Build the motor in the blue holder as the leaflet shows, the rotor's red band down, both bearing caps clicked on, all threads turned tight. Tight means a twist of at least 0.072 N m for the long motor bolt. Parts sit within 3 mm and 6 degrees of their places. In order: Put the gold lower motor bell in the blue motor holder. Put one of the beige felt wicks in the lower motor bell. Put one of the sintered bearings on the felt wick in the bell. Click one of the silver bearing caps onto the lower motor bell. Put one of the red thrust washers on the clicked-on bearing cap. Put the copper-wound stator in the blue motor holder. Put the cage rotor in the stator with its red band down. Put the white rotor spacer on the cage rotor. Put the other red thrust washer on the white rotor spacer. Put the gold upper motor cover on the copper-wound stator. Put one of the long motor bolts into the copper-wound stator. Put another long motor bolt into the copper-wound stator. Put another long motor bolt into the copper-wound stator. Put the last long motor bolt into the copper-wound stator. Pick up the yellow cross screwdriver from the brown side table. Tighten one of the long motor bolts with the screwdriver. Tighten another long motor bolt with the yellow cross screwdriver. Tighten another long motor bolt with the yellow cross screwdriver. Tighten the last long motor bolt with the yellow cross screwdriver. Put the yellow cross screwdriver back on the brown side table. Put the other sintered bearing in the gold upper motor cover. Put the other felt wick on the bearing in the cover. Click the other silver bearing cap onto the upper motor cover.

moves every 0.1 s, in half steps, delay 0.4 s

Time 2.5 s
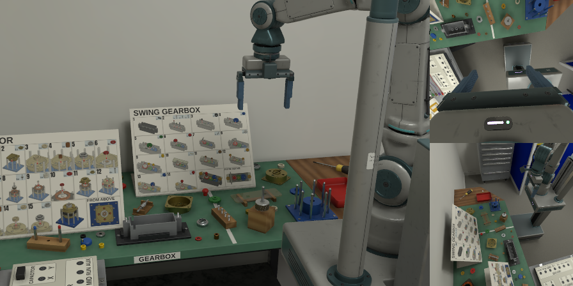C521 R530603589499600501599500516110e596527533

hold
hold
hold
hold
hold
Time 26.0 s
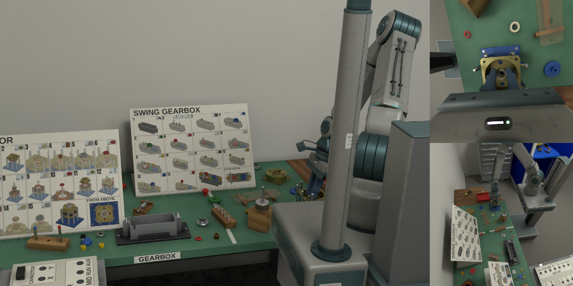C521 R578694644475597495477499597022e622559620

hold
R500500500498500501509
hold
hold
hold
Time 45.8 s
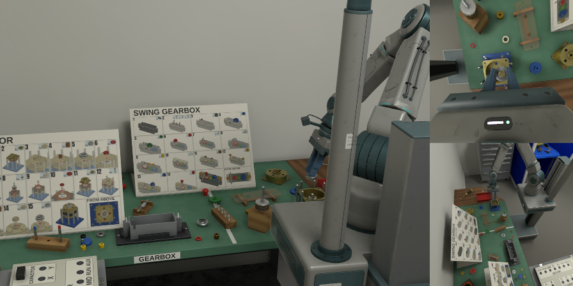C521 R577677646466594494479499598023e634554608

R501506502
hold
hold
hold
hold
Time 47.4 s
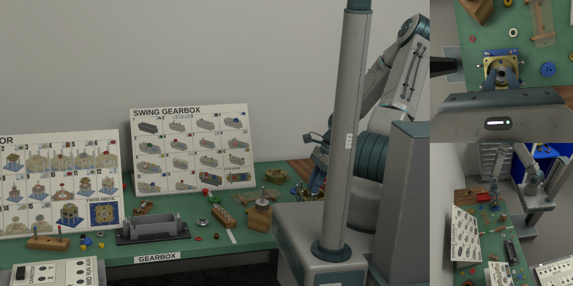C521 R578689644467594492477501597023e634561616

R498506501492500495500
R499506503495500496500
R500504500496500498500
R500504500
R500504500
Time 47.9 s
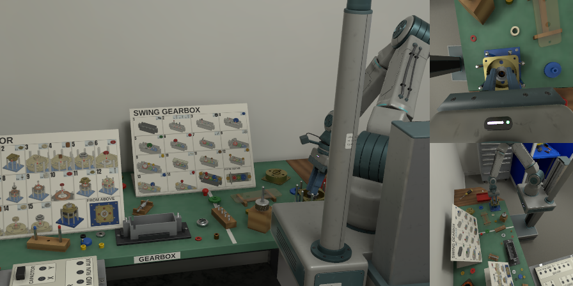C521 R578691645470594486477507597023e631563618

R501504497
hold
R501500497503500501500
R502500499504500502500
R502500499508500505500
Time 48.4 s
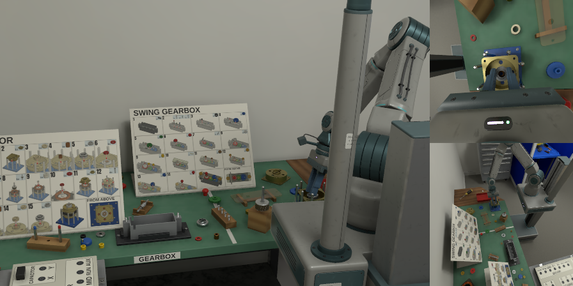C521 R578692645472595483477511597023e630564620

R501500497508500505500
R501502497508500505500
R500502500508500505500
R500502500507500503500
R500502500507500503500
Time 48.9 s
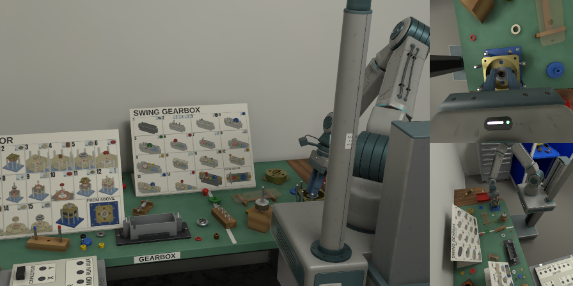C521 R578692644470595486477507597023e631563619

hold
R500502500
hold
hold
R500494500
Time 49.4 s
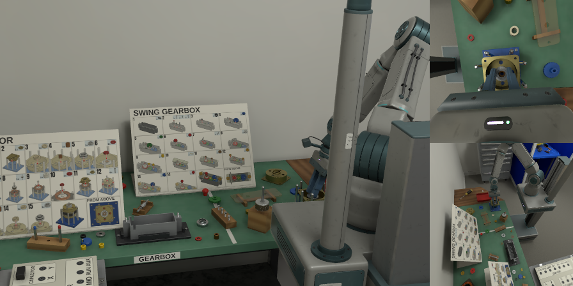C521 R578693644467594493477499597023e634563618

R500486500
R500480500
R501482502
R501488502
R500496500499500503500
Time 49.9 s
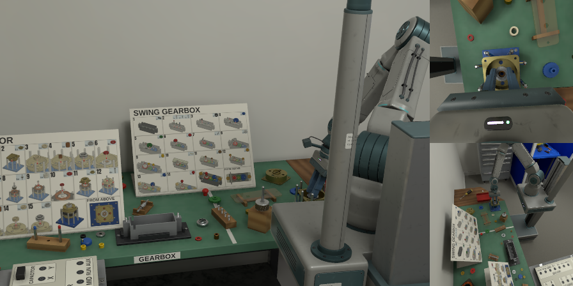C521 R578692644467594493477499597023e634562617

hold
R500500500500500500500
hold
hold
hold
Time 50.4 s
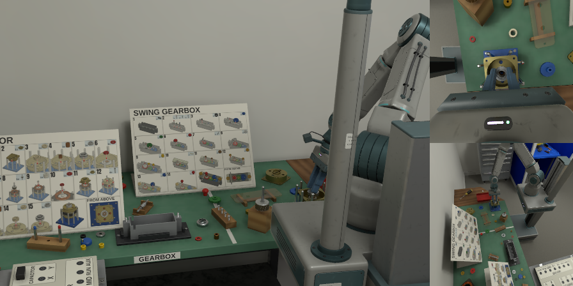C521 R578689644466594493477499597023e635561615

hold
hold
hold
hold
hold
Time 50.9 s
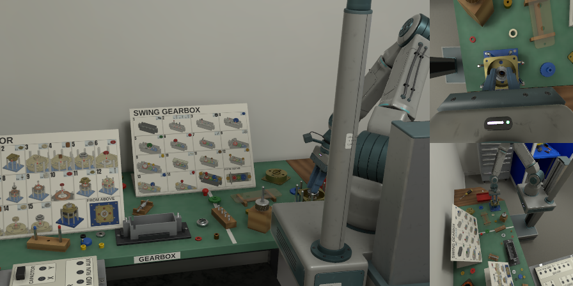C521 R578689644466594493477499597023e634561615

R500502500497500499500
R500504500496500498500
R499506503495500496500
R498506501494500494500
R498506501492500495500
R500506500492500495500
R500506500492500495500
R498506501492500495500
R498506501495500496500
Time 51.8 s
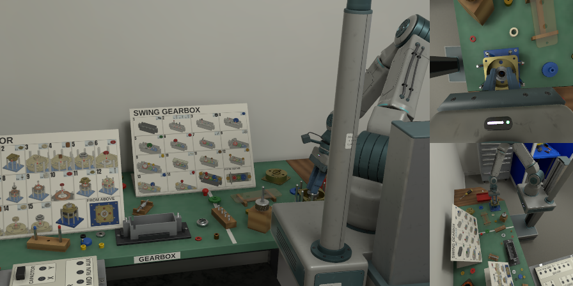C521 R578690645469594489477504597023e632562617

R500504500495500496500
R500504500
R500504500
R502504499
hold
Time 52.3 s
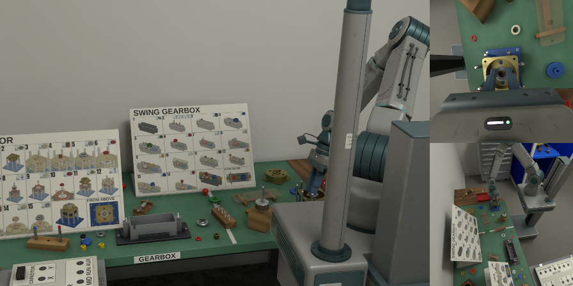C521 R578692645473595483477511597023e629563620

R501502497503500501500
R501500497505500504500
R501500497508500505500
R502500499509500504500
R502500499509500504500
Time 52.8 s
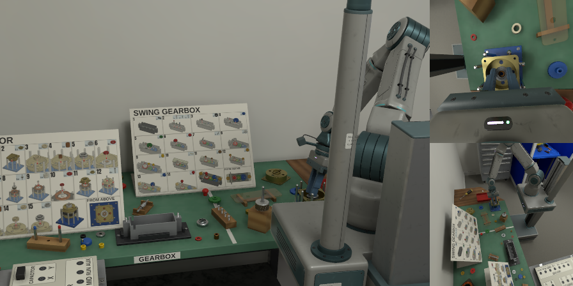C521 R578692645474595482477512597023e629564621

R502500499508500505500
R500502500505500504500
R498502501504500502500
R498500501504500502500
R500500500503500501500
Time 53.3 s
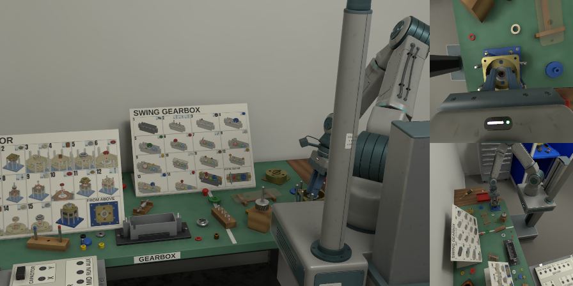C521 R578693644470595488477505597023e631563619

hold
hold
R500504500
R500508500
R500510500
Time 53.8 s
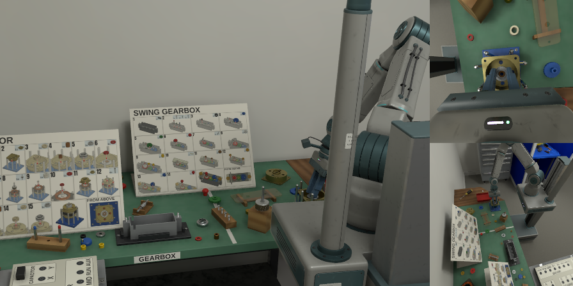C521 R578693644468594492477500597023e632563618

R500516500
R500520500
R500522500
R500524500
R500528500
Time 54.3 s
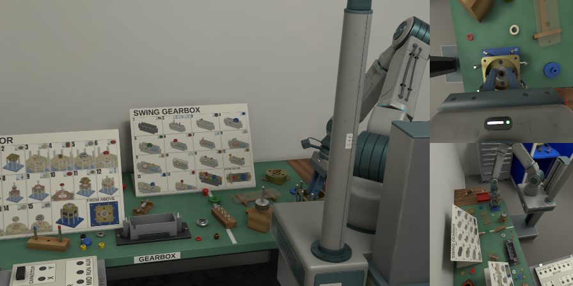C521 R578693644468594492477500597023e632563619

hold
hold
R500522500
R500514500
R500508500
R500502500
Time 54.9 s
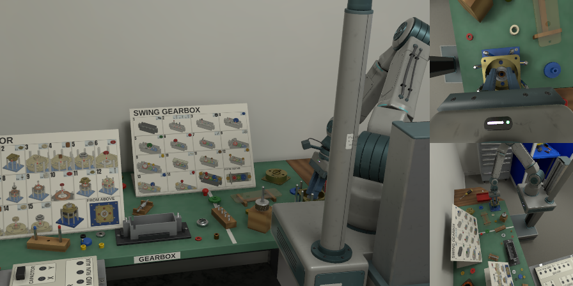C521 R578694644468594493477500597023e632564619

R500498500
R500496500
hold
R500496500
hold
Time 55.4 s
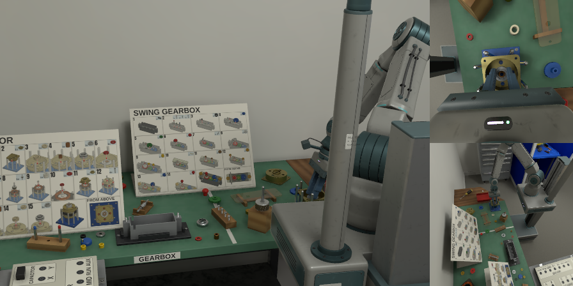C521 R578694644468595492477500597023e632563619

hold
hold
R500500500
R500502500500500500510
R500502500500500500507
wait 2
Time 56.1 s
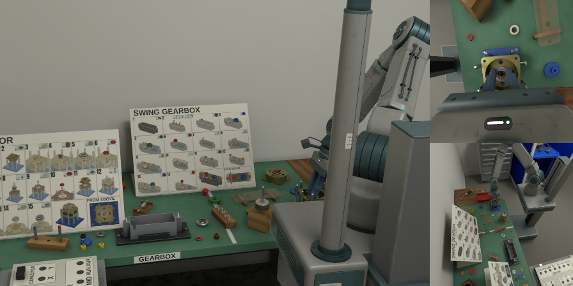C521 R578693644468594492477500597023e632563618

R500498500
R500484500
R500468500
R502452499
R498438497
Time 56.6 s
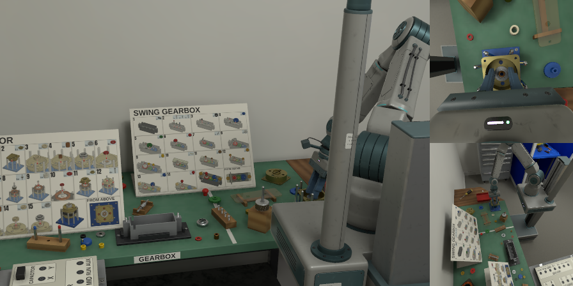C521 R578693644468594492477500597030e632563619

R490422495501500497500
R477414489501500494500
R447426474501500494500
R417448460500500493500
R398476453502500492500
